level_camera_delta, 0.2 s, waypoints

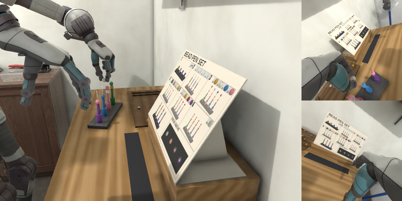R -226 193 499, 0 100 0, 100 0 -1, 119, tips 21 -14 152, 30 130 154, 6 130 155. L -210 277 993, 1 100 -1, -89 1 46, 4, tips 21 -39 153, 24 -73 155, 9 -55 81. Base. Camera 482, 0 37 93, 100 1 0

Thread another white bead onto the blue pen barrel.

R500500500t500500500i500500500 L488510494500501501496t501492498i501508498m500500500 B500500500
